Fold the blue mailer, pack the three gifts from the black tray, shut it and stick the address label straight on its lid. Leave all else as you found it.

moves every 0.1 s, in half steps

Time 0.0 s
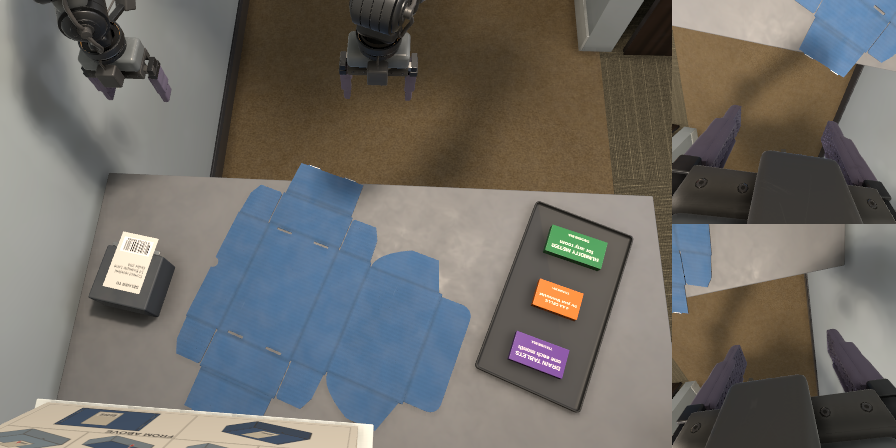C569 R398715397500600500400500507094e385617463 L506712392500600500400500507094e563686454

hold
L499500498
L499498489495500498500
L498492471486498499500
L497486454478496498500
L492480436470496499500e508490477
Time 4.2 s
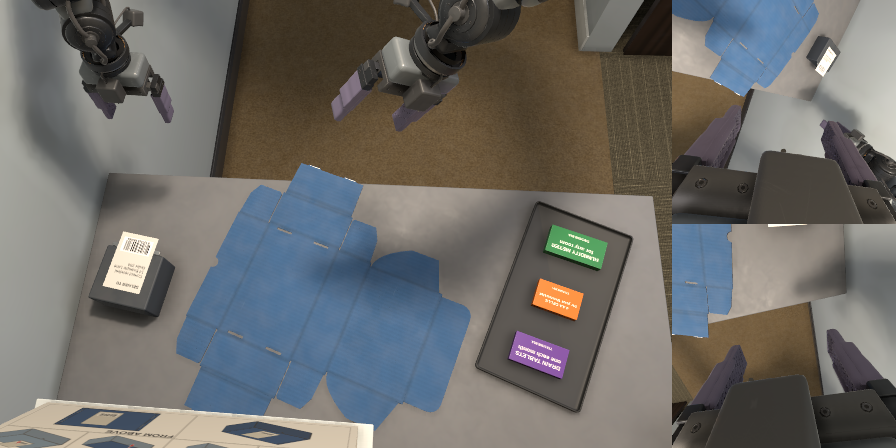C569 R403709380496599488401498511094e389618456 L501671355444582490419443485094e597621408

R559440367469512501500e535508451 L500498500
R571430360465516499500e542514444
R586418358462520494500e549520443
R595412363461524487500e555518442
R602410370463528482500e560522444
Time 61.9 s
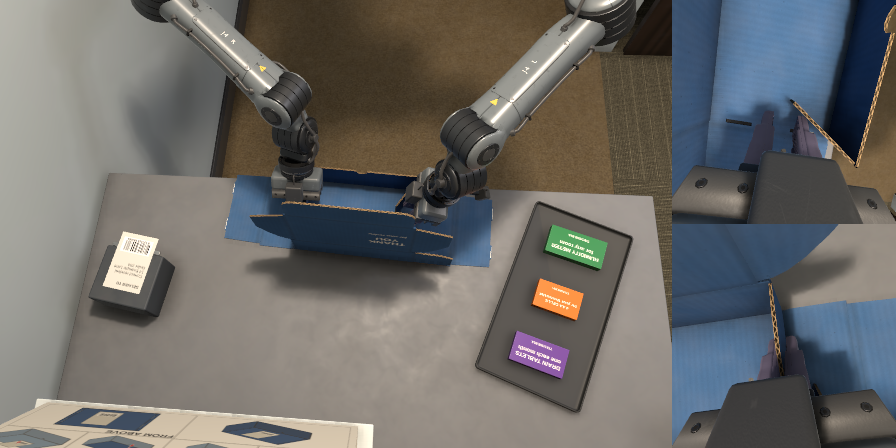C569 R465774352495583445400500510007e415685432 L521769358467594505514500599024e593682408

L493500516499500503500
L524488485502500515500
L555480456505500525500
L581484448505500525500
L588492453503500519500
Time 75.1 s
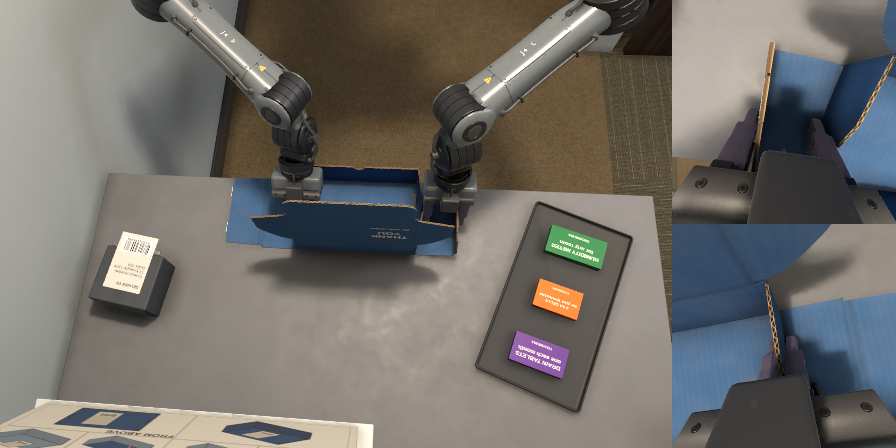C569 R465774352495583445400500509007e414685432 L539771354500597477400501507056e595678410

L473464508502500503500
L469466510508500510500e496480505
L466468509513502520535
L466476509518502533500
L465480510520504544500
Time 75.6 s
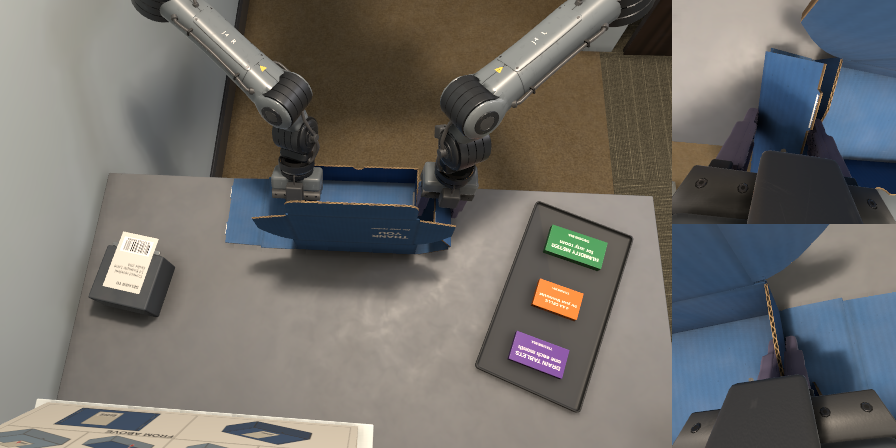C569 R465774352495583445400499509007e414685432 L534761355485598488401486507057e597674411

L454480512522506552500
L442476511521506559500
R501520506500500500505 L444474510518506561500
L444474510514506563500e553554514
L449484512510504568500e562568521
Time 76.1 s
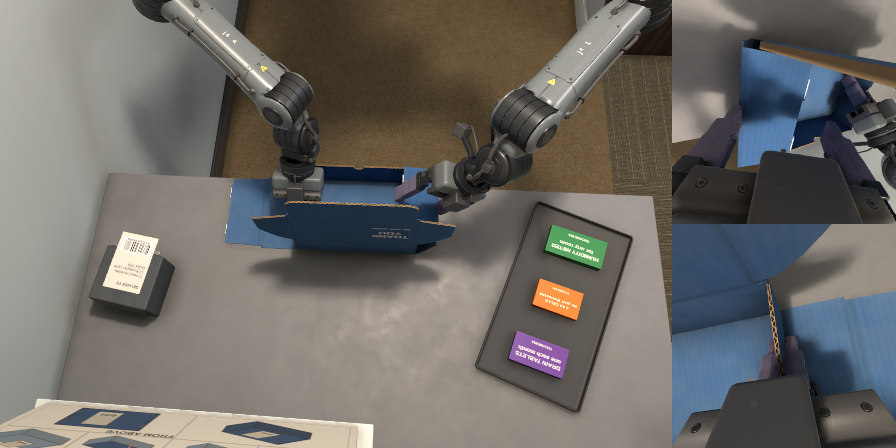C569 R466774352495583445400500509007e414685432 L525752356445584504417445506092e609683414

L463494511506502572500e569584530
R498520505 L489506509506500572500
L507512508506500568495
L508510507504500544495
L505496502499500519500
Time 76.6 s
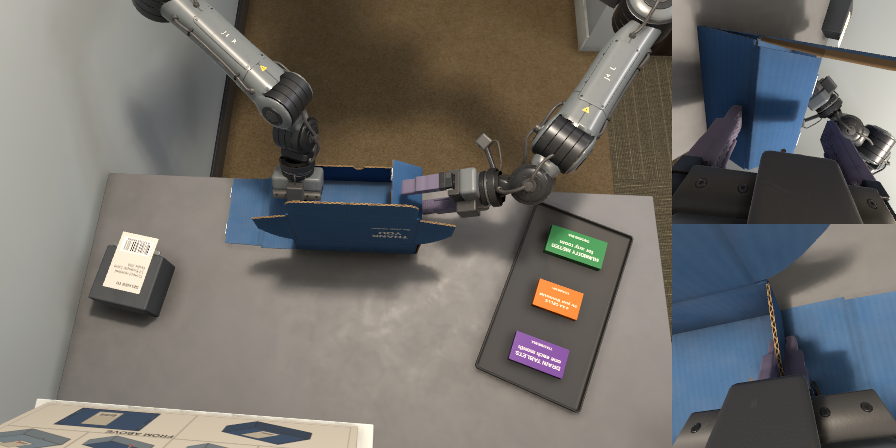C569 R466774352495583445400500509007e415685432 L522749357410543507457410503085e623702422

hold
L499502503501500502495
L500502504501500502500
L500500504501500502495
hold
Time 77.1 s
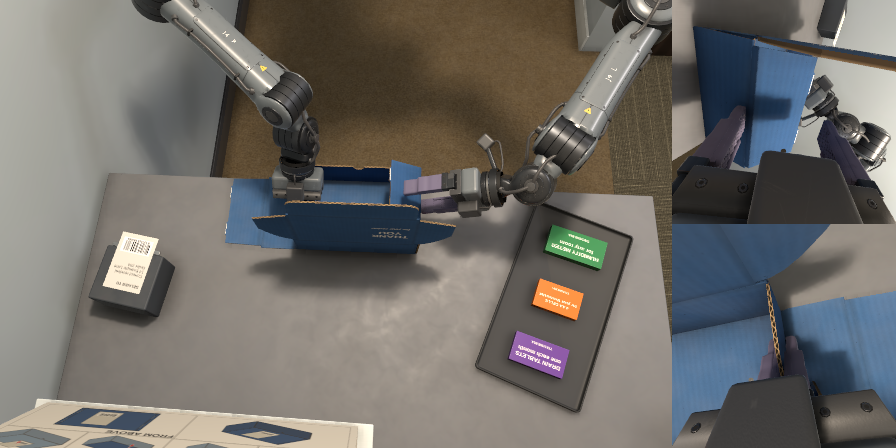C569 R466774352495583445400500509007e415685432 L523748357409541507459409503084e623703422

L499502503500500500496
hold
L501504502500500500495
L501506502
L504510503500500500495
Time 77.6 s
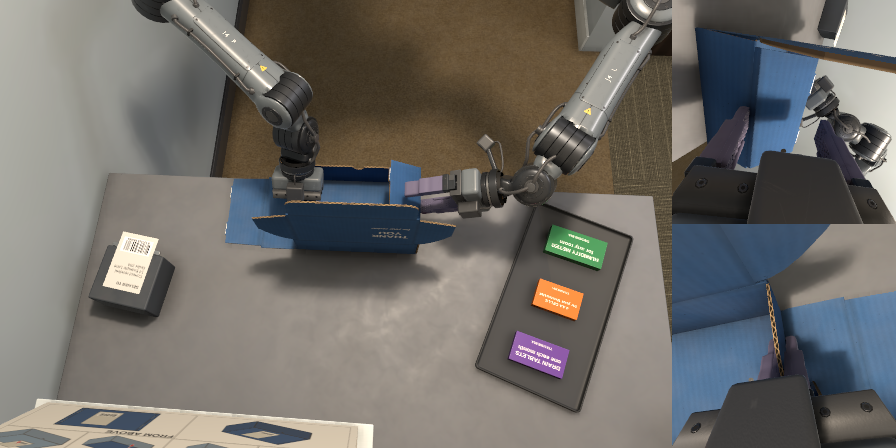C569 R465774352495583445400500509007e415685432 L523749357409541507459409503072e623703422

L505512504
L505514504500500500495
L502520503500500488500
L499520503500500475495
L495518503495502455500
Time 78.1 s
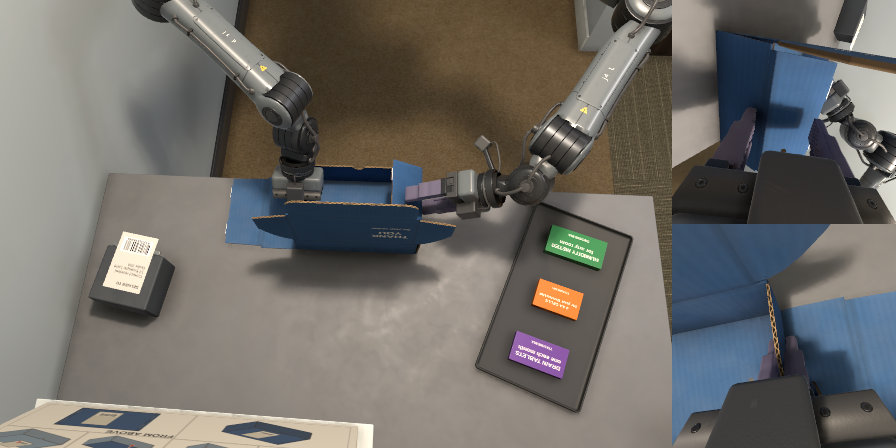C569 R465774352495583445400500509007e415685432 L524753357413549507451413503062e622701421

L493522504496502436495
L490518503494500423500e411404455
L492516502494500419495e383402455
L495518503494500419500e361414460
L495520503494500423500
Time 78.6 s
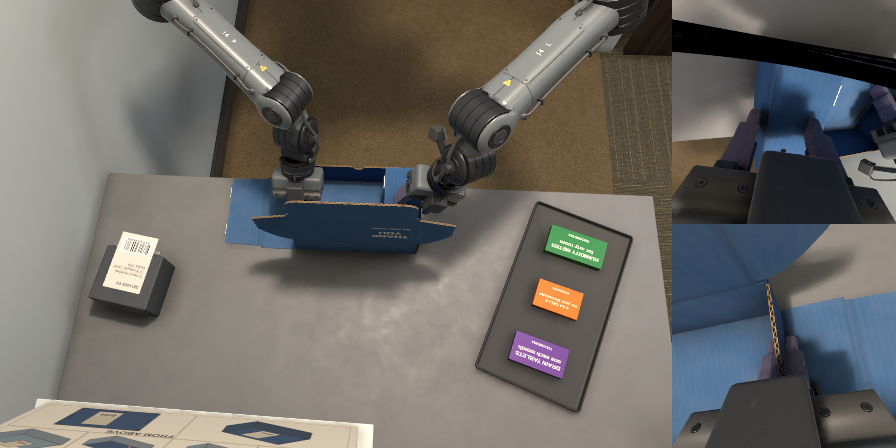C569 R465774352495583445400500509007e415685432 L521758357470595503405470507052e596678410

L497522504495500437500
L499522503495500450500
L502514503497500470500
L502504503500500488497
L504502503501500497500
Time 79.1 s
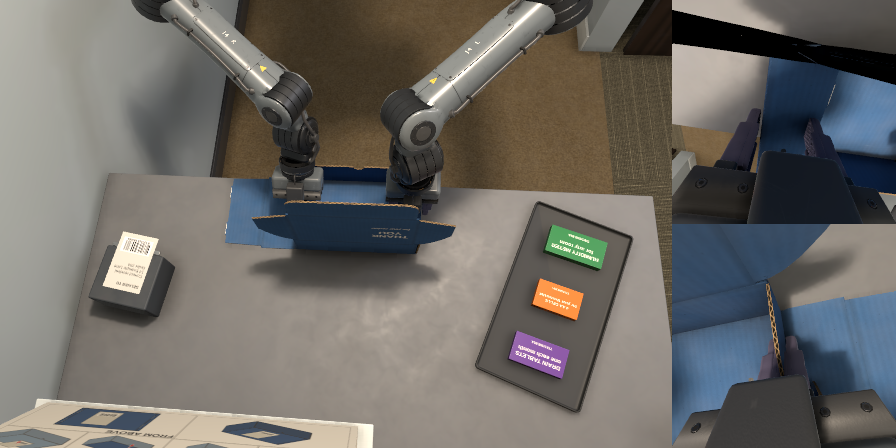C569 R465774352495583445400500509007e415685431 L521761357500600500400500507052e572673408

hold
hold
hold
hold
L502518503479498500495
L501530502458498503500
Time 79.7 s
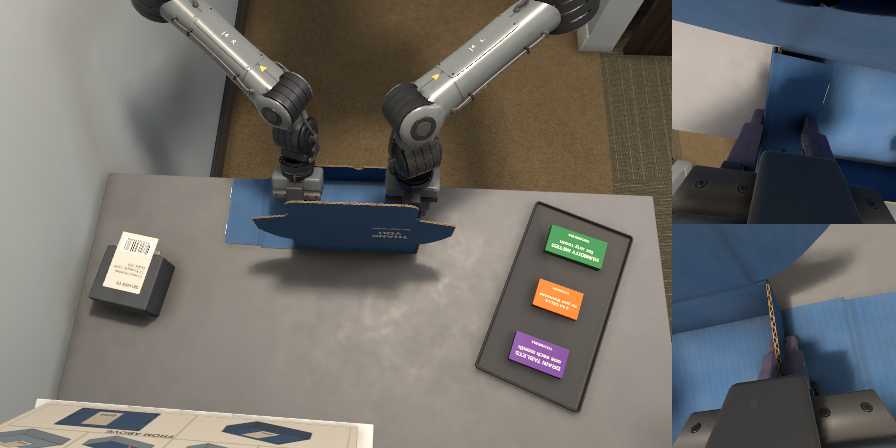C569 R465774352495583445400500509007e415685432 L521763356500599489400501507045e575673408

L504534500452498504495e560502506
L506536494454500503500e549516502
L504532491457502501495e537536496
L510526485462506494500e519538494
L517518481469526481495e508516498
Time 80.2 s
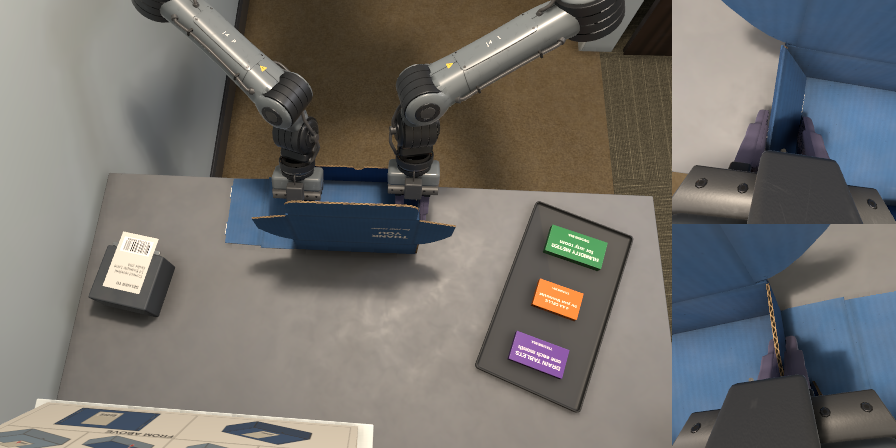C569 R465774352495583445400500509007e415685432 L523769353500588452401506510033e587678408

L525508479473546467500e510504501
L521498484479556462495e510502501
L517496493487554459500
L512504498492532473495
L510516501497512486500
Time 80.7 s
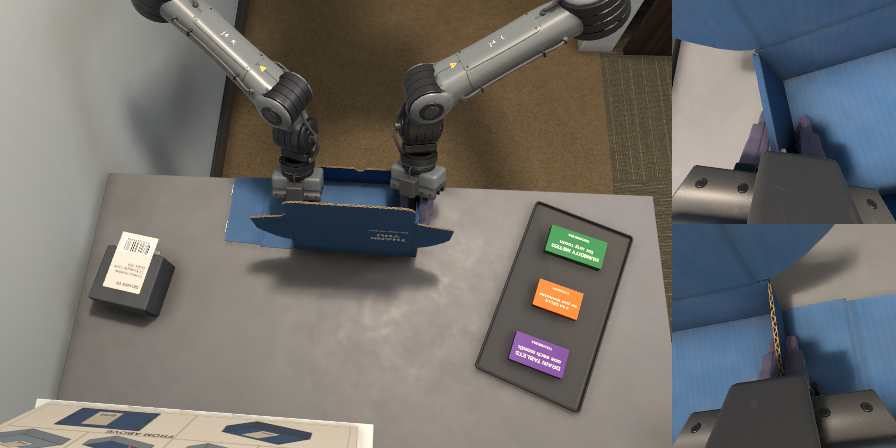C569 R465774352495583445400501510007e415685431 L525769350499580440416532544030e589678408

L508524502
L508532502
L508542502
L506548503
L506550503
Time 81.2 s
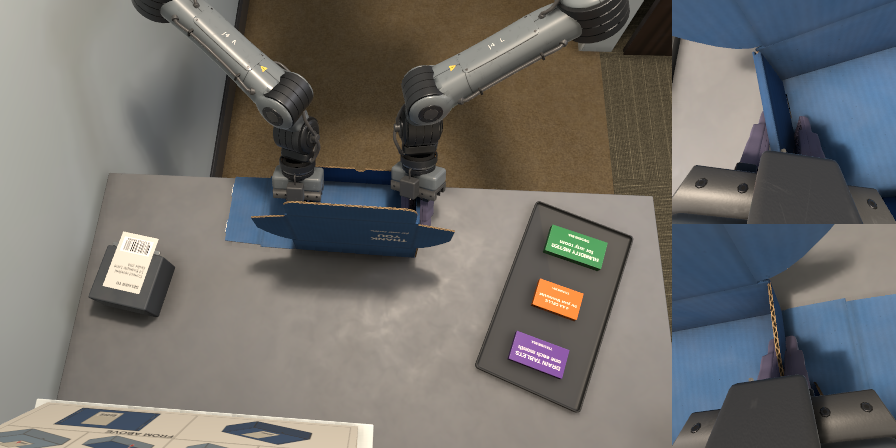C569 R466774352495583445400500510007e415685431 L526770350500580441416532543029e588679408

L506550503
hold
R498520505501498502511
R498516505
R498514505 L505546502
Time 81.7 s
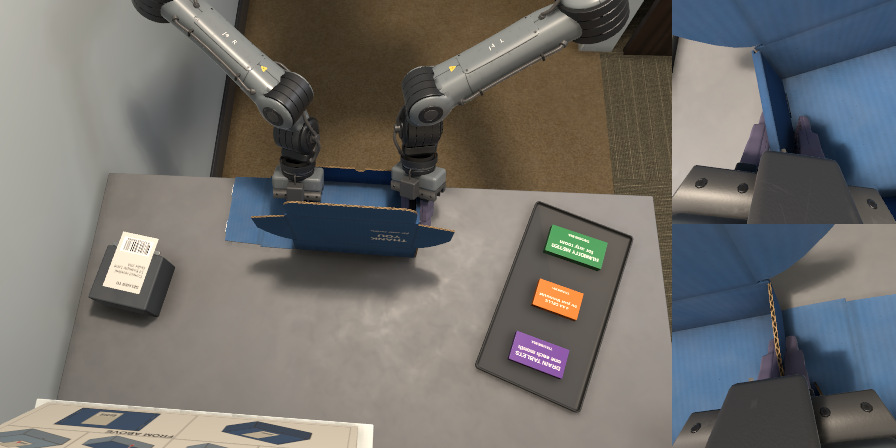C569 R466774352494583445400500510010e415685431 L526771350500581441416532543028e588679408

L505534502
R501514506 L504518503497506495513
R501512506500498500500 L504500503
L501486502e497486502
L500482500e495482503
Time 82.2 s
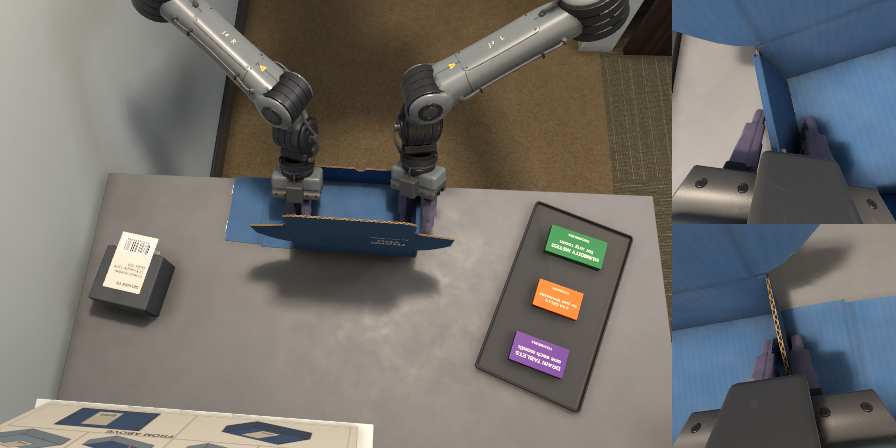C569 R465774352495583445400499509018e415685431 L525769351501581442416533544041e588678408

L498488501
hold
hold
hold
R500516504 L503502501499500498495
R500520504
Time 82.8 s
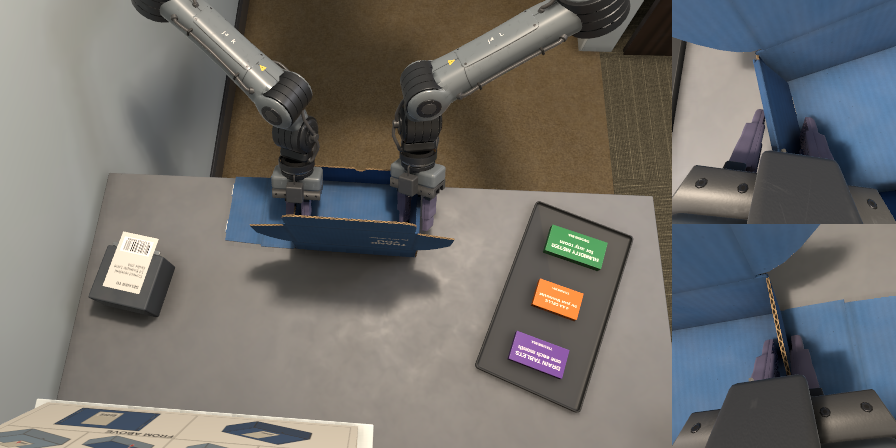C569 R465774352495583445400499509018e415685432 L525768350501580440418535545042e588677408

R500524504 L502502503500500500500
R500526504 L503504501
L506506490500504500495
L508510482500506500500
L507516487499504498495
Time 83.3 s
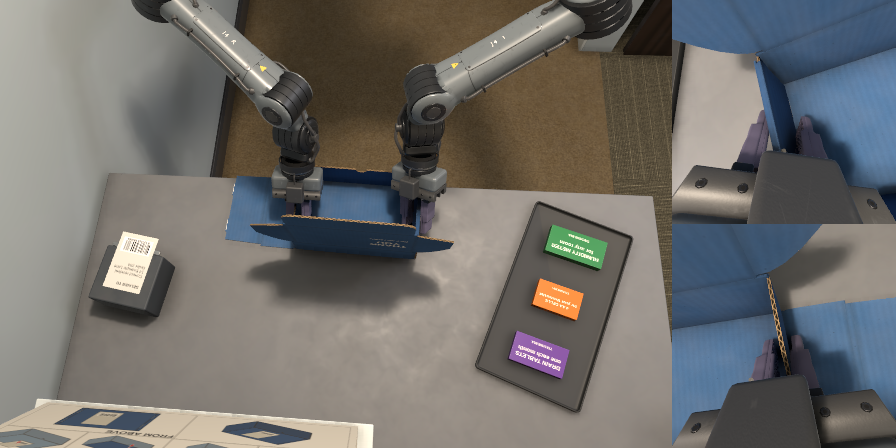C569 R465774352495583445400499509018e415685432 L525768348499580440419534547032e589678408

L507520496
L505530502501500497495
L506540503503500496496
R501526506 L506546503503500496496
L506552503
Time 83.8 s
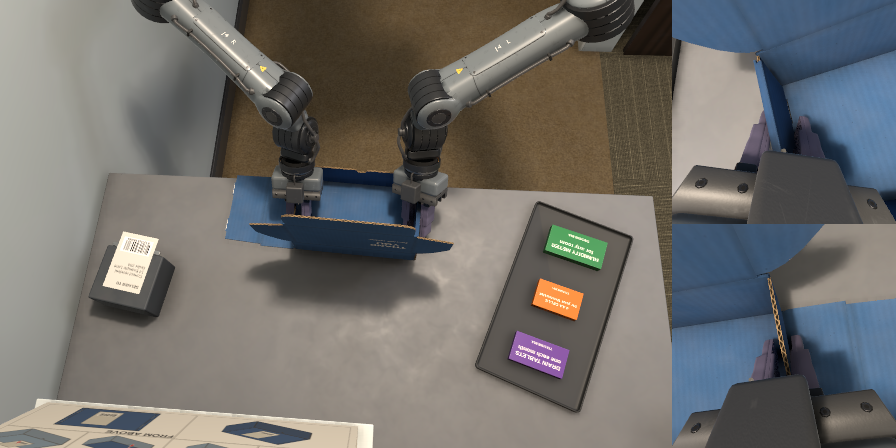C569 R465774352495583445400499509018e415685432 L525770347497580440418532547028e591679408

L506554503
L506552503
hold
hold
hold
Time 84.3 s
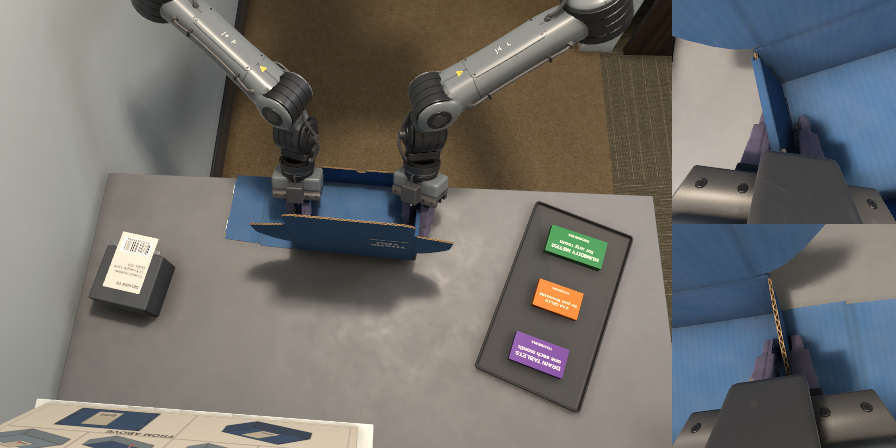C569 R465774352495583445400499509018e414685432 L525771348497581442418531548028e590680408

L505546502493502492500
L505534502e484506495
L505518502494502494514
L504500503
L501486502
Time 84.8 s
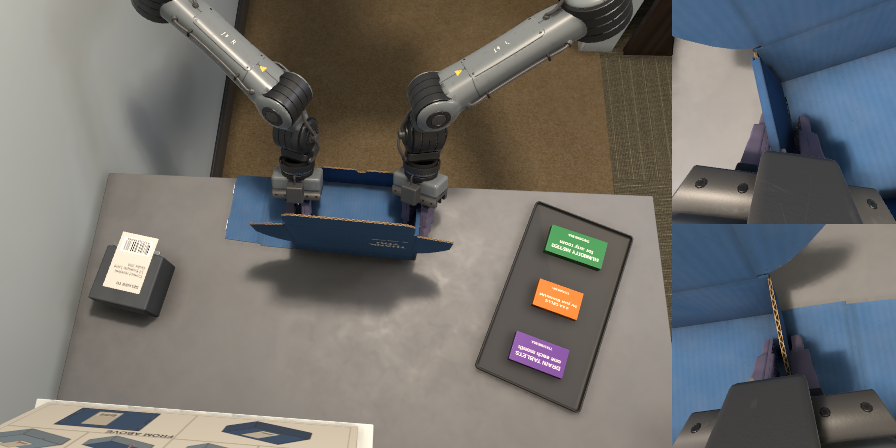C569 R465774352495583445400499509018e415686431 L525770348498582443418531548034e590679408

L500482500
L501490502
hold
L502500503
L502502503499500498500
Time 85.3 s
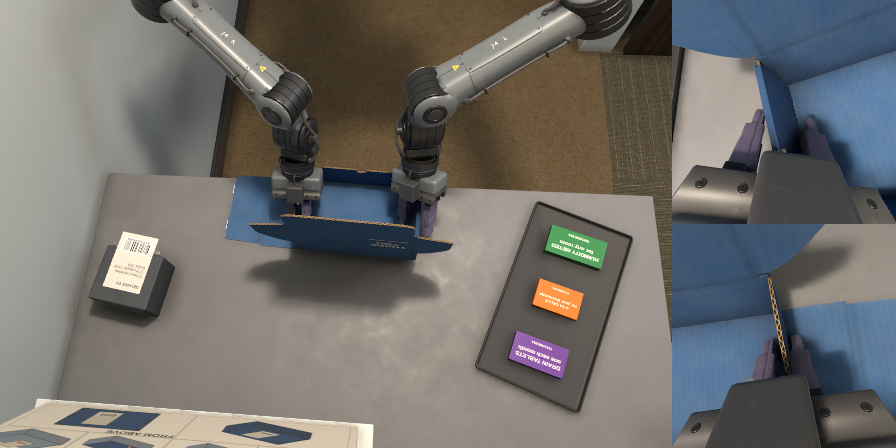C569 R465774352495583445400500509018e415685432 L525768347499580440419534548042e589678408

hold
hold
R501526506504500500500 L504502503500500500484
R501528506509500500500
hold
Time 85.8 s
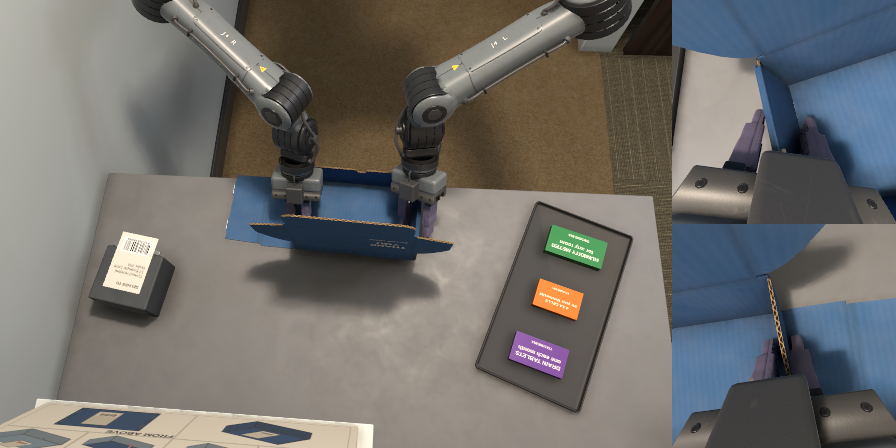C569 R465774352495584447400500509018e415685431 L525768347499580440419535548042e589678408

R501526506
L506504499499502498500
L506510494499506498500
L506516494
L508524498499502498496
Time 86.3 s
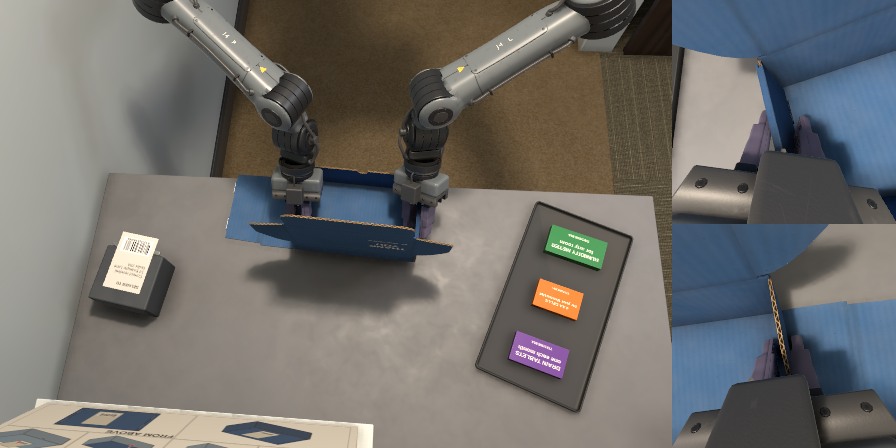C569 R465774352495584447400500509018e415686431 L525768346496580440420534549029e591678409

L507534501
L508544502
L507550505502500492500
L507554505
L507554505e480516493
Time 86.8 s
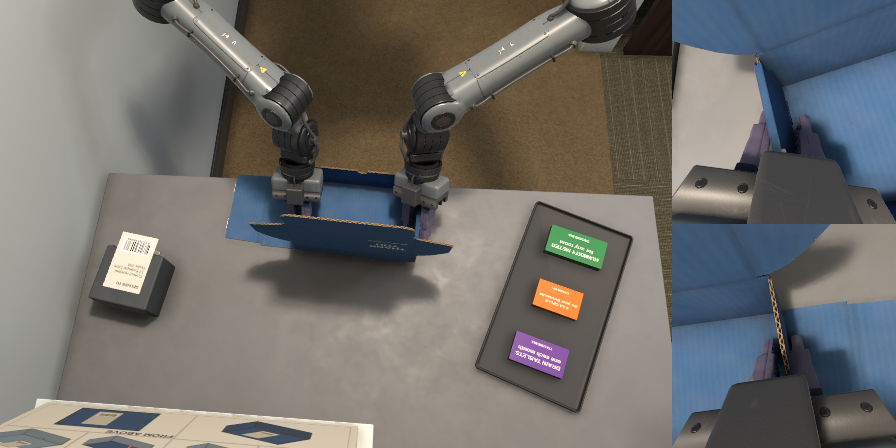C569 R465774352495585447400500509018e415685431 L525770346495580440419532549029e591680408

Le479520491
L508550502
L508550502
hold
hold
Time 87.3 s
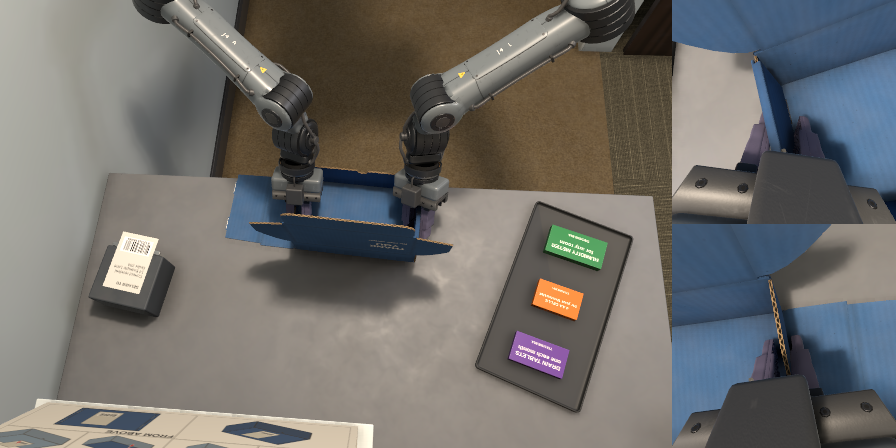C569 R465774352495585447400500509018e415686431 L525771346496581441419532550028e591680408

hold
hold
hold
hold
hold
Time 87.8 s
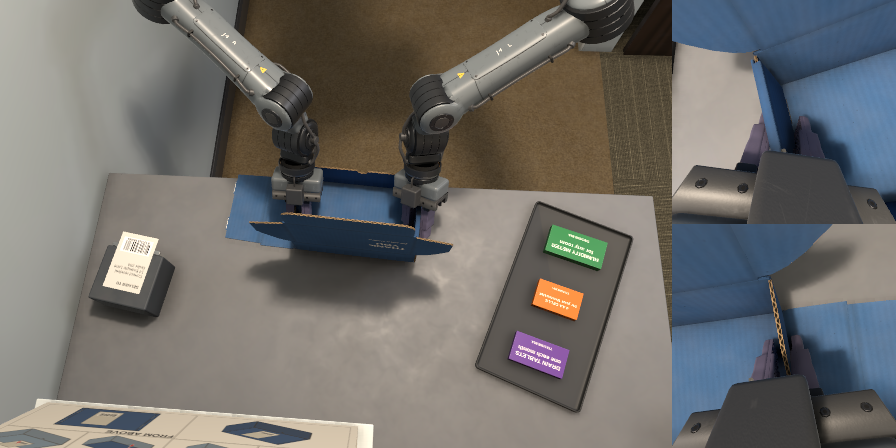C569 R465774352495585447400500509018e415686431 L525771346496581441419532550028e590680408

hold
hold
L506532503
L506516503494502494514
L504500503
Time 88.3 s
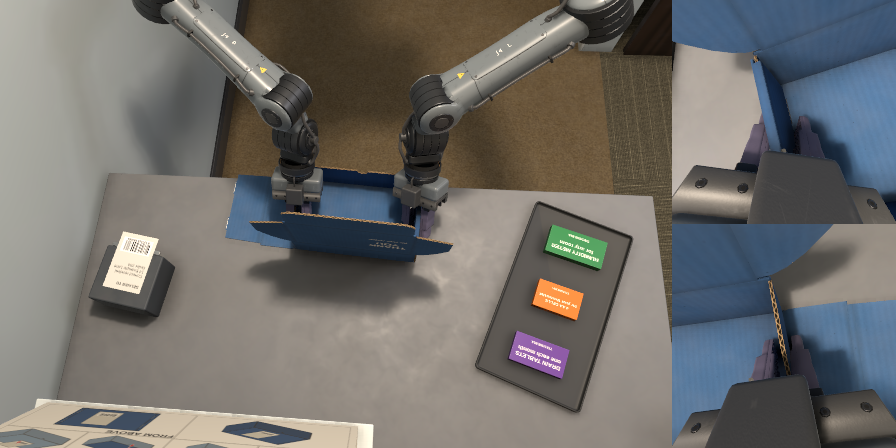C569 R465774352495585447400500509018e415686431 L525771346496581442419532549028e591680408

L504484503e491486500
L501480502e492480502
L501488502
L500498504496504497500
hold
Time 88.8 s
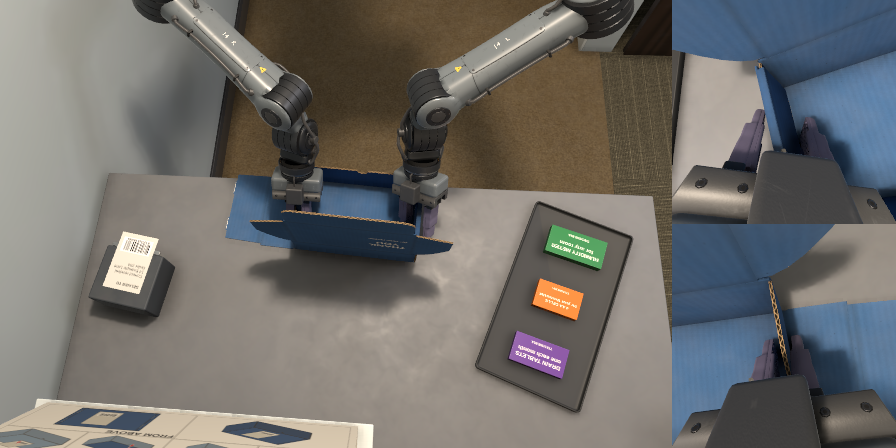C569 R465774352495584447400500509018e415686431 L525768346497580440420535550042e590677409

hold
hold
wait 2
R499496523509502500500 L503480521517478518500
R499464539515506498495e498470505 L505454538533454534500
R500434537517506497500e500452509 L504432537536442537500
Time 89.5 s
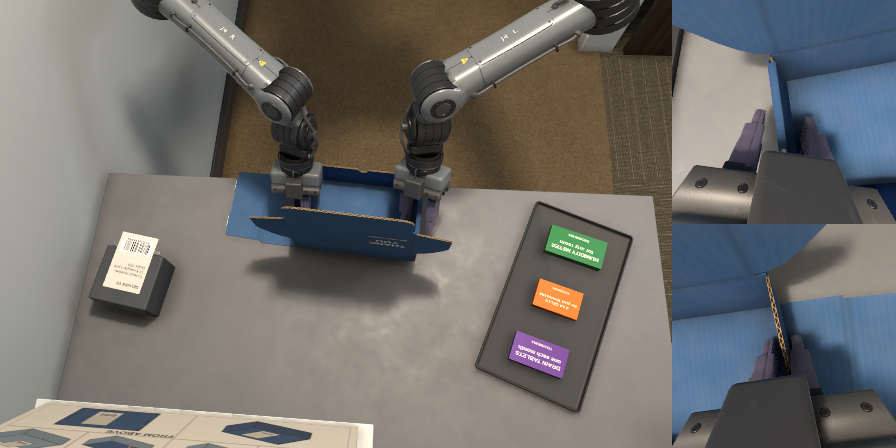C569 R465771357495587451401500511018e414683432 L526763351496586449410519539042e593676410

R493424529518506499482e501450511 L495422523539442533460
R488422520520504498500e501456511 L462438514546466534460
R483426514523502496500e504458511 L430466514549494539460
R457440513526500497500 L414508514545506537462
R432460513528500496500e490470515 L413542512538506527500
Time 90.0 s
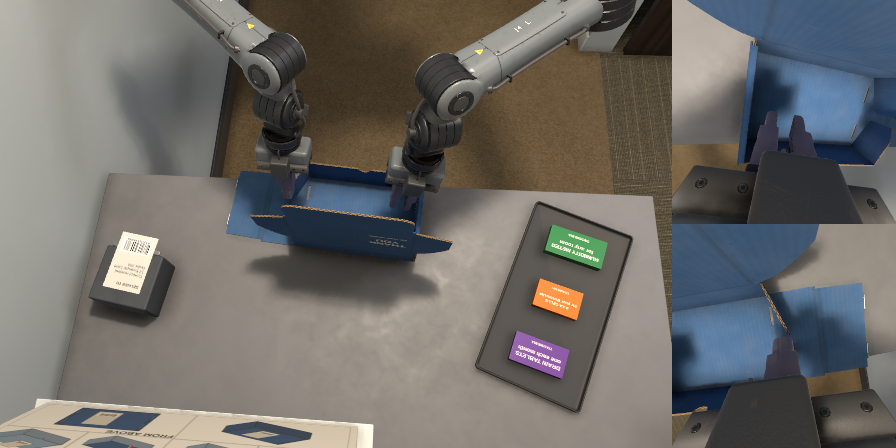C569 R460751362496595469401500513000e414671436 L514751355476596485404478515009e590676409

R415486511528500496500e487476514 L422568511526506518500
R410508511524500498500e487492510 L434578509517504511500
R415530513521500497500e484512504 L451576507512502509500
R423544513520500498500 L460564506508502507500
R432558510517502497500 L472546504506500503500
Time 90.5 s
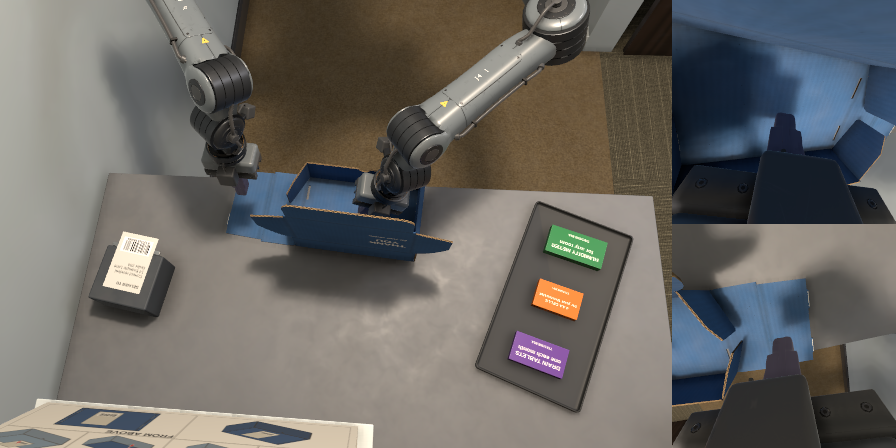C569 R437754366498600491401500513000e409671438 L497770358465594503407465513000e576690405

R442566507512502498500 L480534502504500503500
R451564507509500500500 L491534500
R463556507507500501500 L498534501501500502500
R472542504504500500500 L501524502
R479526503
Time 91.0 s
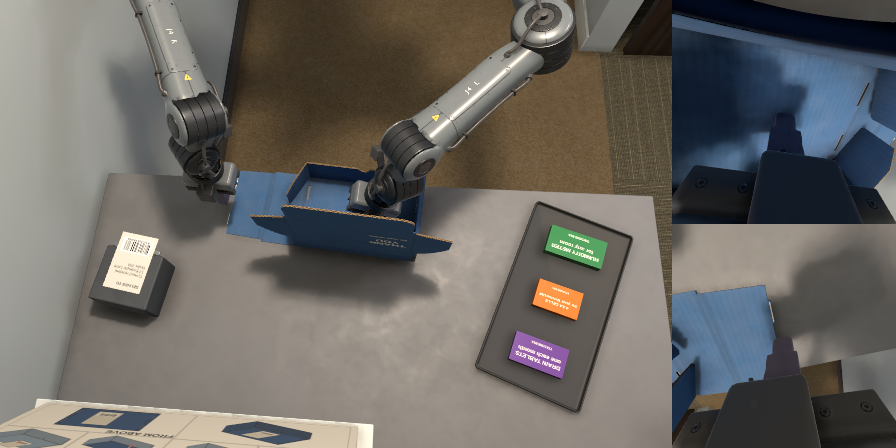C569 R425769367500600500401500514000e408679436 L494775358463593505408462513000e573694404

R488512502 L501522502
hold
hold
hold
hold
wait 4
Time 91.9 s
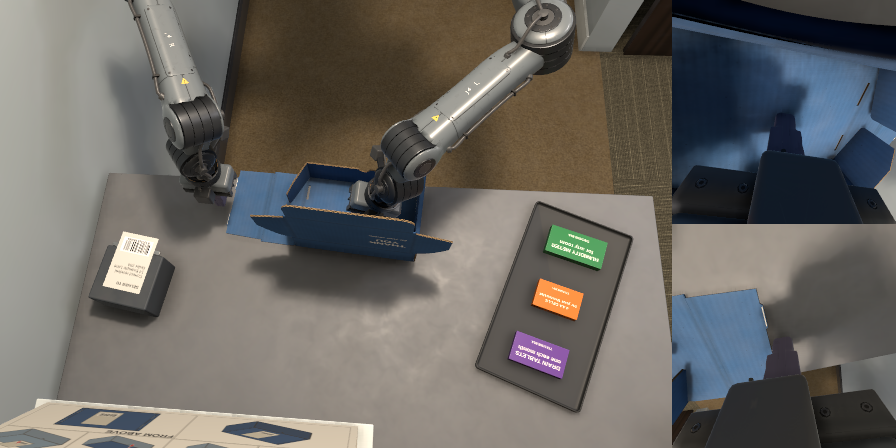C569 R424771367500600500401500514000e407680437 L494775358463593505408462513000e573694404

R502516508502502499500
R506530515
R508530514
R506518506500502500500e502500499
R507508501e507498496
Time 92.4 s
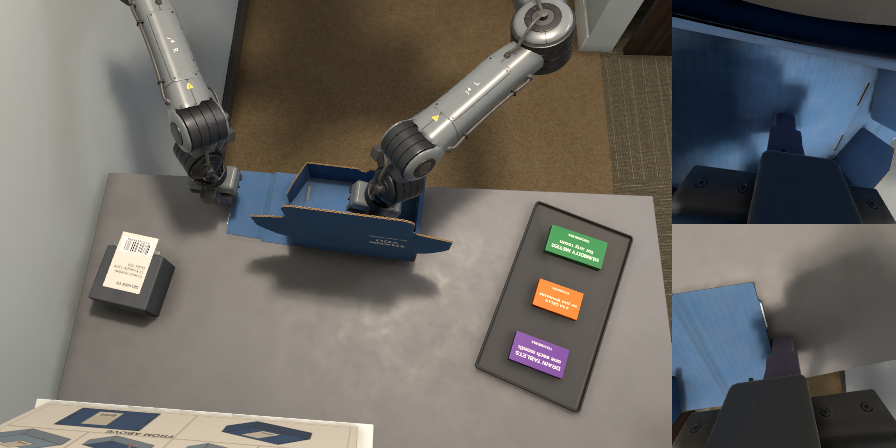C569 R425776369500600501401500516000e406683436 L494775358463593505408462513000e573694404

R511502499
R512502500
R510500501
R512494500 L501522502
R512488500
